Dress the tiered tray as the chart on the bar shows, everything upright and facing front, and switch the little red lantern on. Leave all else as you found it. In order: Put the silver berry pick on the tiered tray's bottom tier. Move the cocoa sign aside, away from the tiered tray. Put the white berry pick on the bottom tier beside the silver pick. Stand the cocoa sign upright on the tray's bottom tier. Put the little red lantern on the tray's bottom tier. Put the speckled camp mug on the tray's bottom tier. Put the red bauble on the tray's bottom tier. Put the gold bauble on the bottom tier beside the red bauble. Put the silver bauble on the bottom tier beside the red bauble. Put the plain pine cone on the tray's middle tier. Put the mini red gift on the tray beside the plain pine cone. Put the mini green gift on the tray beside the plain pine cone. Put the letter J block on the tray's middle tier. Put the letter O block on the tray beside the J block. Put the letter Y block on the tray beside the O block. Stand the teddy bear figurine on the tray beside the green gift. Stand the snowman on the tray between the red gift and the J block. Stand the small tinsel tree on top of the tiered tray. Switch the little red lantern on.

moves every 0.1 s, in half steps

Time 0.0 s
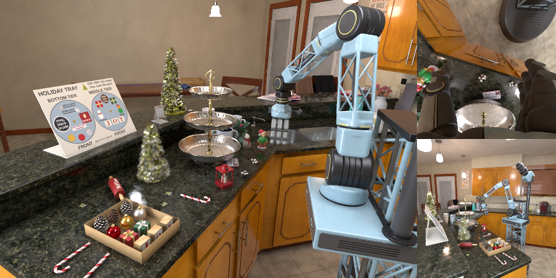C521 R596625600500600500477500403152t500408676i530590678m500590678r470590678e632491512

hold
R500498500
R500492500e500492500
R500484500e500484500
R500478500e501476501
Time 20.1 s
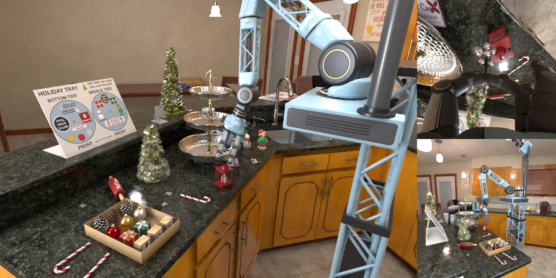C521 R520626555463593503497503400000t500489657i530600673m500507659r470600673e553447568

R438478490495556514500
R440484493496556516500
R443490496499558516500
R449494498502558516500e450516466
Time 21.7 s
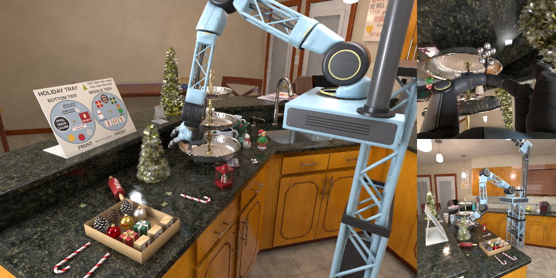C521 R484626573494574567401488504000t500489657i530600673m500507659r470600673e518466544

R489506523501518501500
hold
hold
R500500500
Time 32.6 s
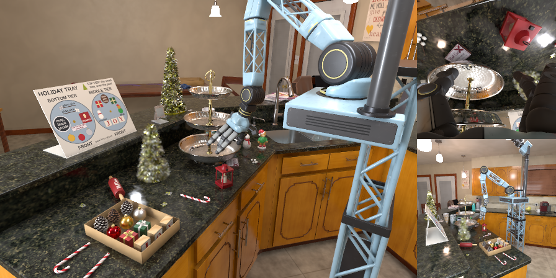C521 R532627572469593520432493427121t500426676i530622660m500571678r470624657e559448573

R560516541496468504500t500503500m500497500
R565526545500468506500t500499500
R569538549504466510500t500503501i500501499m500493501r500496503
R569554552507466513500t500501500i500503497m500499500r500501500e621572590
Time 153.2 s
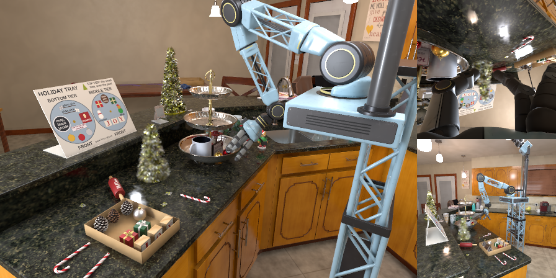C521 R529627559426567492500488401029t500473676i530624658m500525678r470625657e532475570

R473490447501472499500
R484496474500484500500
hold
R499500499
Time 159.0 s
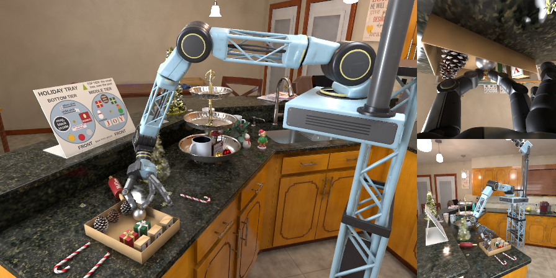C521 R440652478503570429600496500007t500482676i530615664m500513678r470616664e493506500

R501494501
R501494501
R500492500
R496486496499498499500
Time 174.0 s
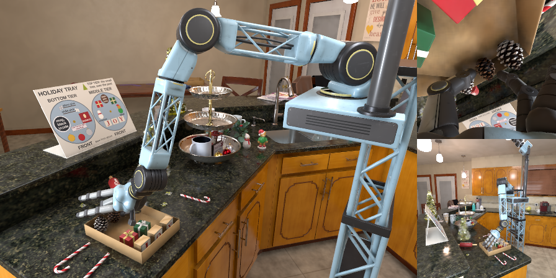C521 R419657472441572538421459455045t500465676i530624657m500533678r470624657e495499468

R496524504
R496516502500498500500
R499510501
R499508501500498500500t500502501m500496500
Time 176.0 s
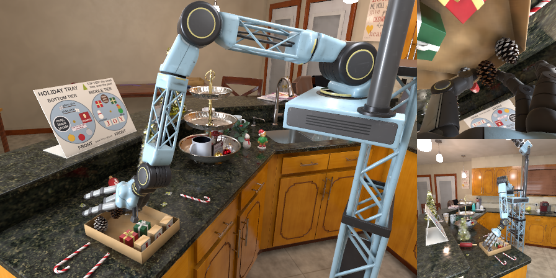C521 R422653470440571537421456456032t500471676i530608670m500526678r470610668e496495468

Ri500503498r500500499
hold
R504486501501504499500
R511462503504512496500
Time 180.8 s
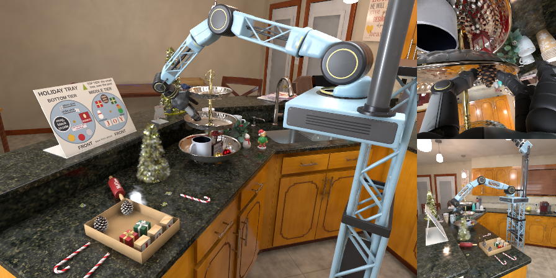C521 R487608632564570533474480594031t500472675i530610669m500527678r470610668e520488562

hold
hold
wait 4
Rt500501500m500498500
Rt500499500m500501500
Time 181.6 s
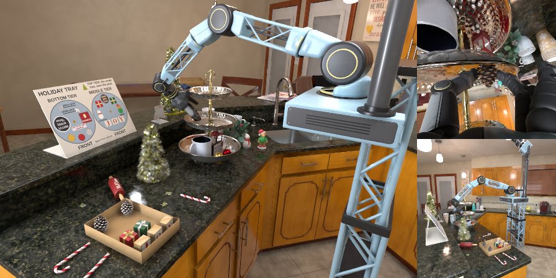C521 R486607632564570533474480594031t500472675i530610668m500527678r470610668e520488562

hold
Rt500499500
Rt500499500m500501500
Rt500498500m500502500
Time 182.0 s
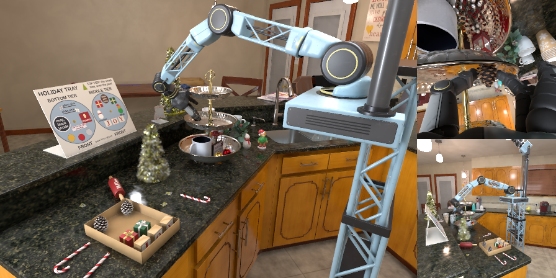C521 R486607632564570533474480594034t500471675i530610668m500528679r470610668e520488562

Rt500495500i500502499m500506500r500502499
Rt500492500i500508494m500507499r500508494
Ri500510492r500510492
Ri500510492r500510492
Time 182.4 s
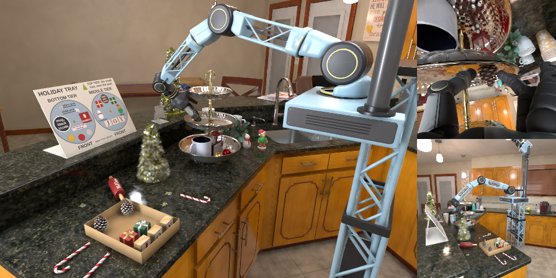C521 R486607632564570533474480594045t500466676i530615665m500534678r470614665e520488562

Ri500507494r500507494
Ri500505496r500505496
hold
hold
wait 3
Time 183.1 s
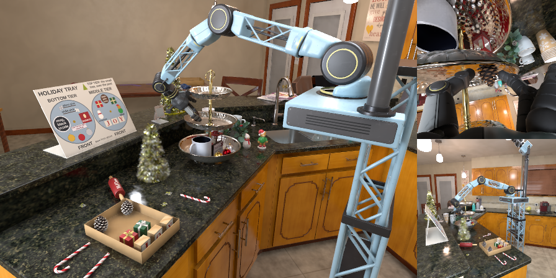C521 R486607632564570533474480594049t500463676i530625657m500535678r470624657e520488562

R500500497
hold
hold
hold
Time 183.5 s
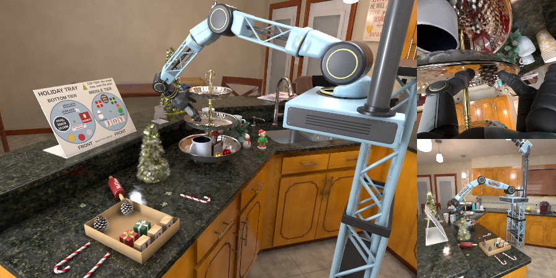C521 R486607632564570533474480594049t500463676i530625657m500535678r470624657e520487562

R490486499500502494500
R477472495498504490500
R462464488500502489500
R451462481501500490500
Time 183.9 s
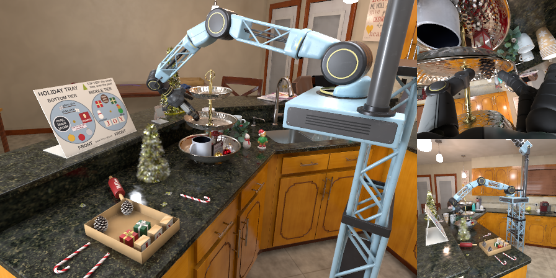C521 R481602630568566532474482595049t500463676i530625657m500535678r470624657e518491560

R442460459501496493500
R435460432500490497500t500498500m500502500
R433468405500484500500e472466437
R435478388501478501500e471452426
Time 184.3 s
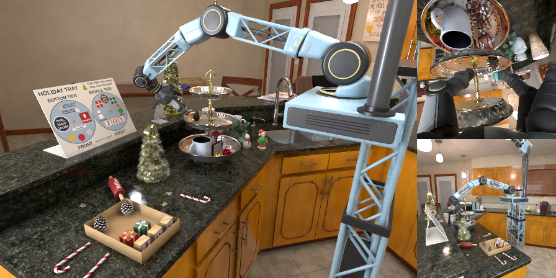C521 R469595618567565536468482593052t500462676i530625657m500537678r470624657e512489551

R440488377504472504500e475440419
R446494371506466508500e485426414
R456500370506456511500e492416410
R464502369507450513500e501412407
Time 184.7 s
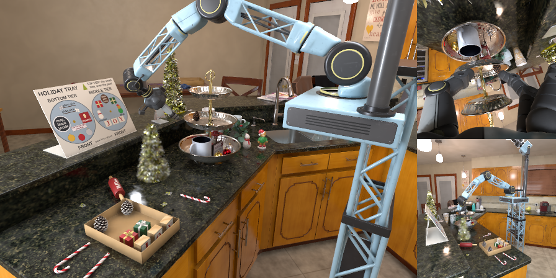C521 R457594589549566556443475579053t500461676i530625657m500537678r470624657e508475534

R473502378506446514500e509412409
R479504389503444514500
R486504401502442513500
R492508410500442511500
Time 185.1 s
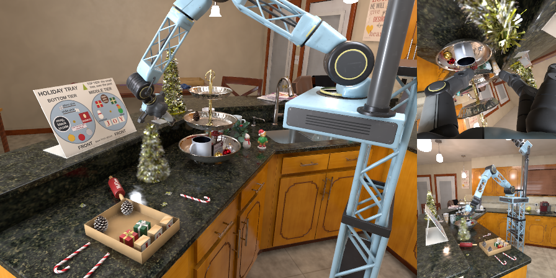C521 R452595568516567572420467549053t500461676i530625657m500537678r470624657e511459516

R497514417497442509500
R499522422496444507500
R501532426494444503500
R502538428494442500500
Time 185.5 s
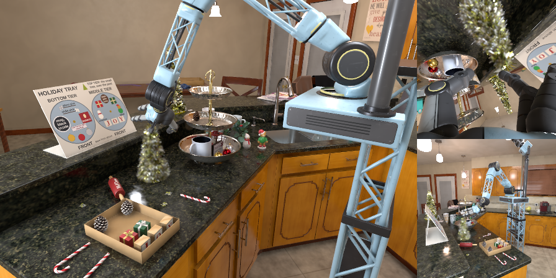C521 R451599554488569572409464519053t500461676i530625657m500537678r470624657e514450506

R503542431493442496500
R503542433491442495500
R498542435491442495500
R497542436493440493500
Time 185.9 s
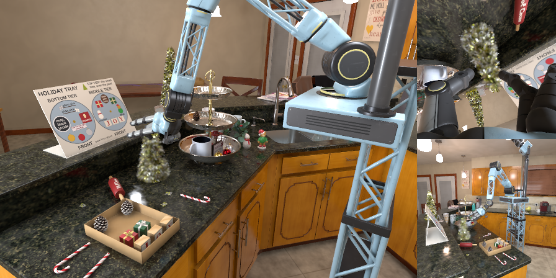C521 R451609537460573555408468476053t500461676i530625657m500537678r470624657e515449503

R494538436493440493500
R494534436494440494500
R493528438494440494500
R491526437494440494500
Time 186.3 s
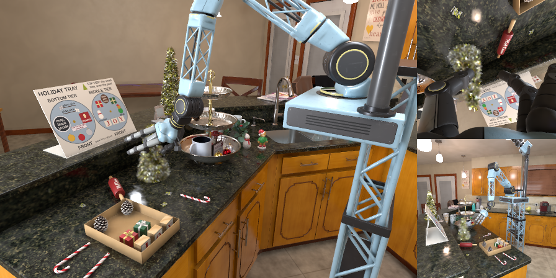C521 R449616523446578532425472441053t500461676i530625657m500537678r470624657e514450509

R489520437494440497500
R488518434494440497500e508518576
R487514432494440500500e509520580
R484512432494440500500e509526580
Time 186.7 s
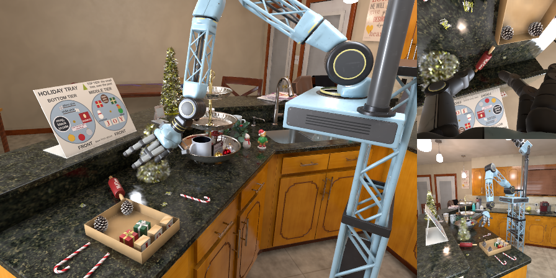C521 R448620507440580505455472415053t500461676i530625657m500537678r470624657e515453520

R484512430494440503500
R484512430494440503500
R484512430493440504500
R483516428492440506500
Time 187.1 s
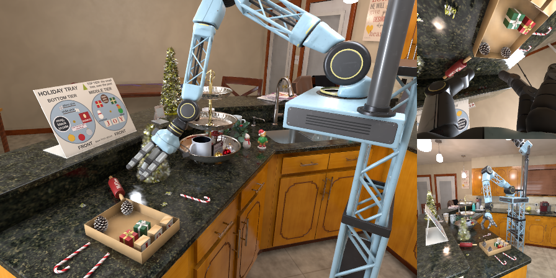C521 R446623491443579478494469405053t500461676i530625657m500537678r470624657e516460534

R481520427490440507500
R478524430489442506500
R477524440492450503500
R479524452493460502500
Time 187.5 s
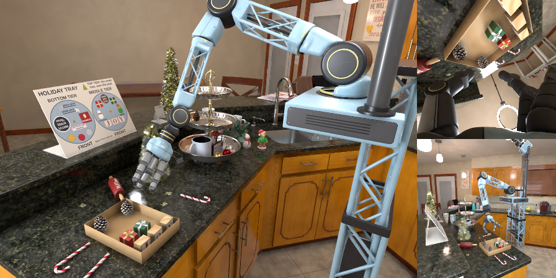C521 R443628475455577454531465412053t500461676i530625657m500537678r470624657e518477553

R479524455493464502500
R479528458494466500500
R478532460497466497500e511634558
R478536454498464496500e501628531
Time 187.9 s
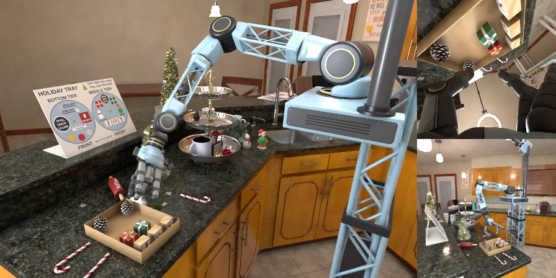C521 R440635466470576443552462423053t500461676i530625657m500537678r470624657e520500567

R479544447500462494500e483614498
R479554438504458493500e461602460
R481558438508458491500
R489552448510466493500
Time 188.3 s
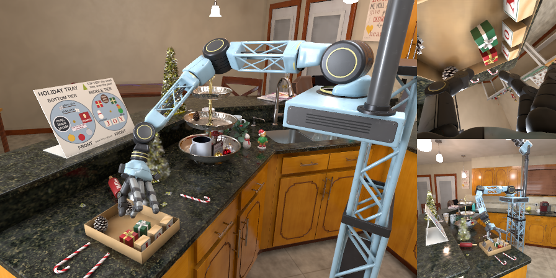C521 R437644455489579439569461438053t500461676i530625657m500537678r470624657e514522561

R495536468508480494500
R498514487504492498500
R499502499
hold
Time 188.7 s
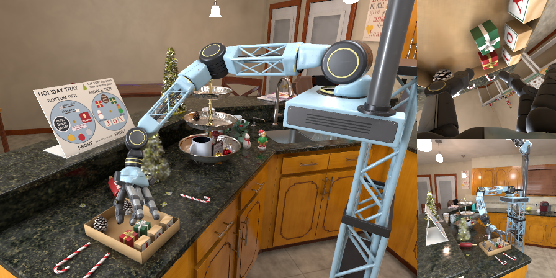C521 R436649451497581441573462444053t500461676i530625657m500537678r470624657e510527555

hold
hold
R504514484504492498500
R508530472508484497500
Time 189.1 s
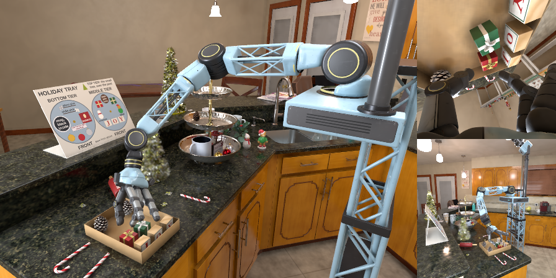C521 R436650450498581442574462445053t500461676i530625657m500537678r470624657e509527553

R510540466508484497500
R511538474507490498500
R511530488
R507520496503498503500
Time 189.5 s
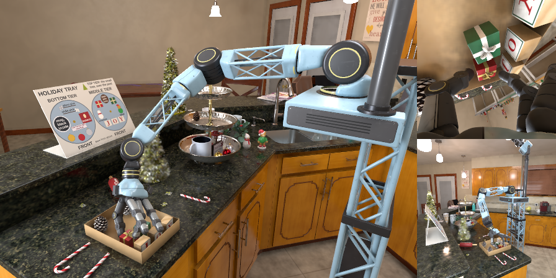C521 R439658444504584446578464449053t500461676i530625657m500537678r470624657e505531545

R503512497501500501500
hold
hold
Rt500501500m500499500
R501500501t500505500m500495500
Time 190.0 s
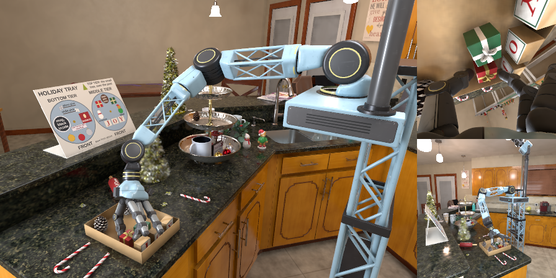C521 R439659444503584446578464449052t500461676i530625657m500537678r470624657e505531545

Rt500508500m500492500
Rt500511500m500490500
Rt500501500m500498500
Rt500502499i500498502m500494498r500496503
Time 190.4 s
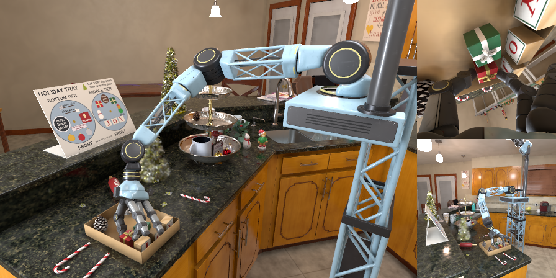C521 R439659444503584446578464449043t500466676i530625657m500533678r470624657e505531545

Rt500505498i500493506m500489496r500493506
Ri500492506m500489497r500492506
Rt500508498i500492507m500489497r500492506
Ri500492506r500492506
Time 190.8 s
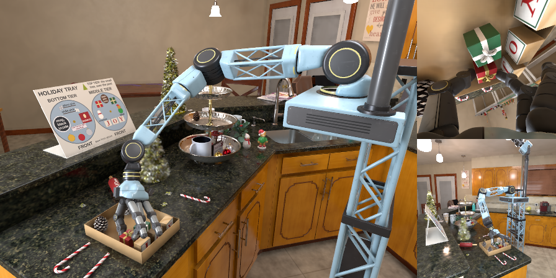C521 R439659444503584446578464449041t500466675i530616664m500531677r470615664e505531545

R500496500i500492506m500490498r500492505
R499486501500498500500i500492505r500492505
R496472504500496497500i500492505r500492505
R496460504i500493504m500489498r500492505
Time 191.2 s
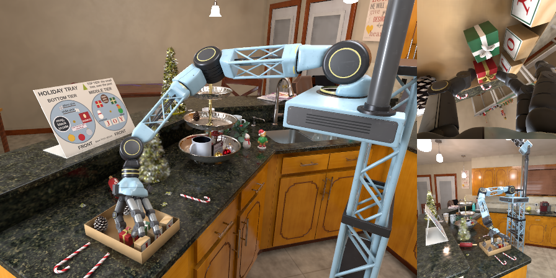C521 R439655445505584446579463450041t500466675i530606671m500531678r470605671e505530545

R496456504499498499500i500493504r500492505
R500470503r500491504
R501488501i500495502m500489497r500493503
hold
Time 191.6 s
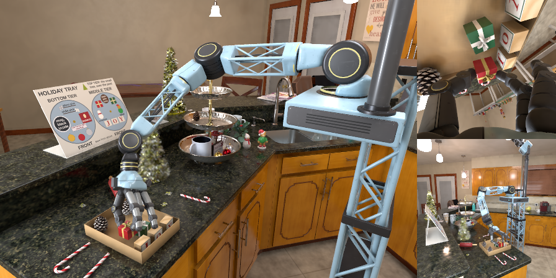C521 R438650445506584446579463451041t500466675i530599675m500531678r470596675e505526547

Ri500497501
R501494501i500496502
R504472507496506502500
R507446513490514502500
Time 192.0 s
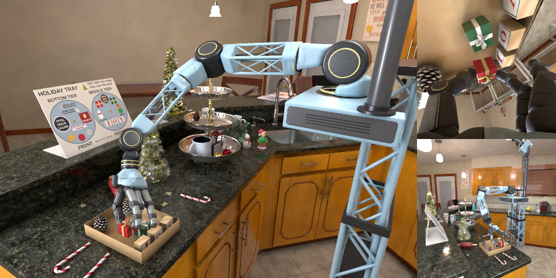C521 R439648445505583445578463450041t500466675i530595676m500531678r470595676e506525548

R519420529486526503500
R529410545485538505500
R534414554486544506500e566410587
R535426553487544507500e558400561
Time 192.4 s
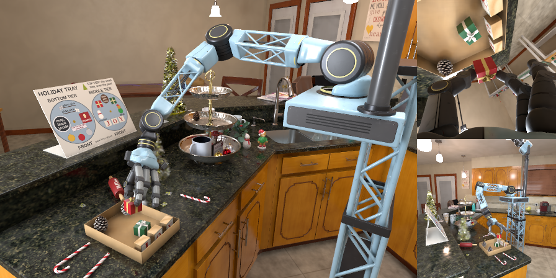C521 R443631453487578439565460436041t500466675i530594677m500531678r470595676e516509563

R534438552492542506500e545388529
R531450549496540504500e531378499
R531458546500538503500
R531464549501538501500
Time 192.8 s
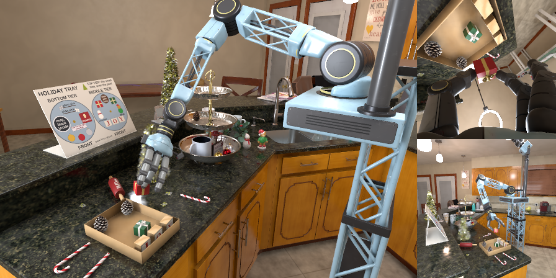C521 R450619465464575445542460419041t500466675i530594677m500531678r470595676e523484564

R534466554503540500500
R538468561504544501500
R540472568506550500500
R541476575507556498500
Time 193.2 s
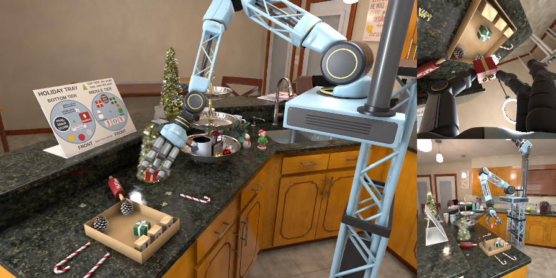C521 R456614477450576458517462409041t500466675i530594677m500531678r470595676e526461553

R543482580507560498500
R544486581507560498500e505440433
R544488581506560497500
R543490580504560498500
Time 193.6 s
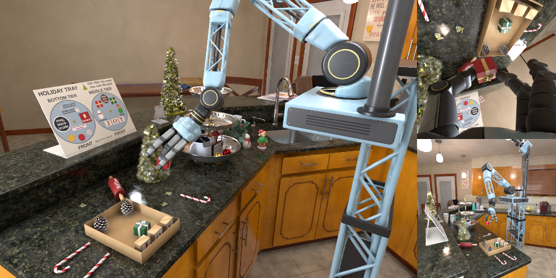C521 R466610497438578489472465411041t500466675i530594677m500531678r470595676e528448541

R543490574506560500500
R543492571506560500500e492482456
R541490570506562503500e491486463
R541490573506562503500e491490463
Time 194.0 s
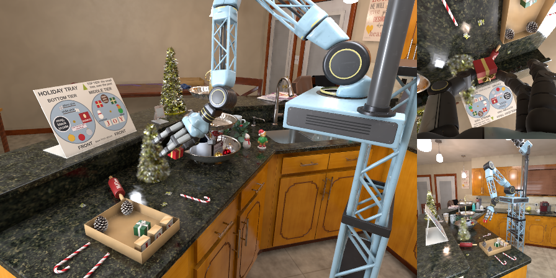C521 R475607513438577518438466429041t500466675i530594677m500531678r470595676e528444534

R540488571507562501500e492488462
R540484568507560501500
R540482568507560501500
R539480570507562501500
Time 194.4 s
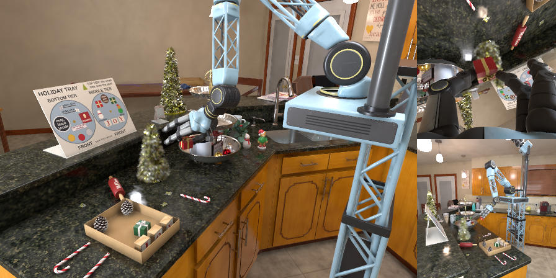C521 R484603529450574545414467460041t500466675i530594677m500531678r470595676e528441528

R534478574507562498500e502486474
R533476578507562498500e507486484
R529474586508560497500e508488491
R522472593510560496500e508492497
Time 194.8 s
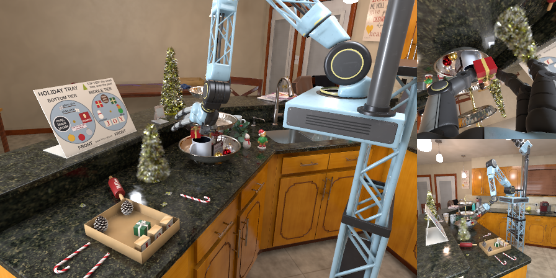C521 R491598545471572563406468494041t500466675i530594677m500531678r470595676e530437525

R513468606511558494500e507498510
R502468620511556491500e503506523
R489472630512552490500e497520533
R479480635512546487500e487536540
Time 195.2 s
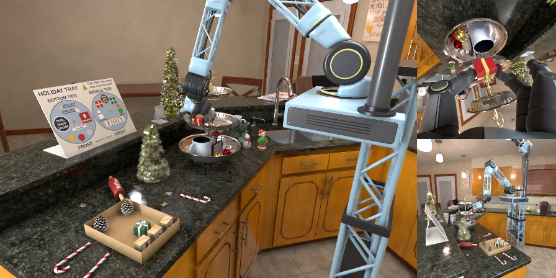C521 R493591572507566575409472532041t500466675i530594677m500531678r470595676e531437529

R471492629511536488500e477548544
R465504621511526491500e473556546
R466522614510520496500
R467540610506516500500
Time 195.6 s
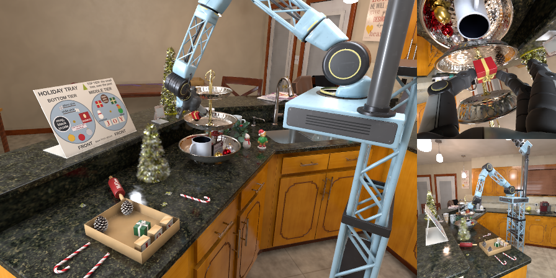C521 R488592597526560576416475548041t500466675i530594677m500531678r470595676e527448539

R471550597502508504500
R481552581497502509500
R492546558492496512500
R501538540490492513500
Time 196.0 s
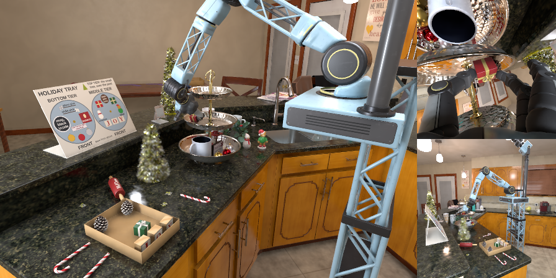C521 R485602612525564573419473551041t500466675i530594677m500531678r470595676e525459549

R502526521492490509500
R500512506494494506500
hold
R499500499
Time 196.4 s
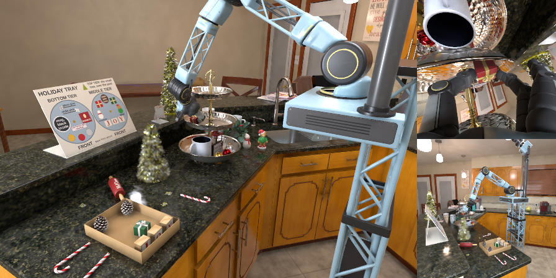C521 R485604614520566572418471549041t500466675i530594677m500531678r470595676e527458552

hold
hold
hold
R499500501
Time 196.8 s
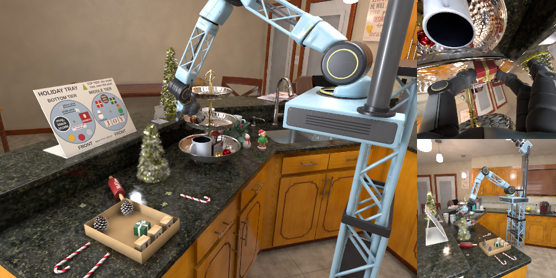C521 R485605614520567572418471549041t500466675i530594677m500531678r470595676e527458552

hold
hold
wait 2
R500502500
R500504500
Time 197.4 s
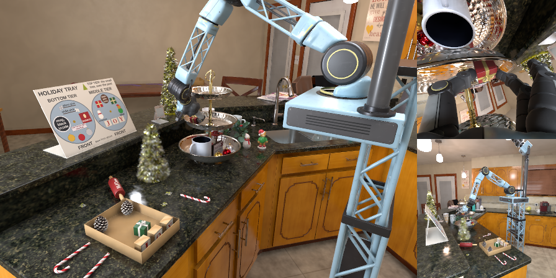C521 R485605614520567572418471549041t500466675i530594677m500531678r470595676e527459552

R500504500
R500504500
R500500500
hold
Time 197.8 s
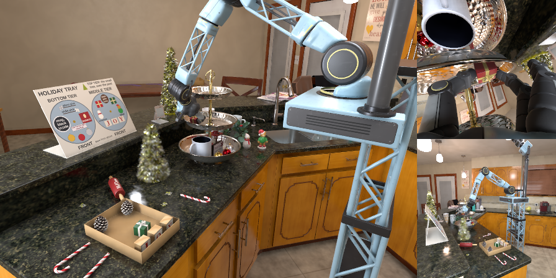C521 R485605614520566572418471549041t500466675i530594677m500530678r470595676e527459552

hold
hold
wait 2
Rt500504500m500494499
Rt500501500m500499500
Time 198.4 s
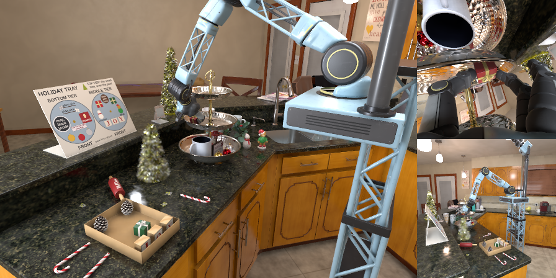C521 R485605614520567572418471549041t500466676i530594677m500531678r470595676e527459552

Rt500499500m500501500
hold
Rt500499500m500501500
Rt500499500m500501500
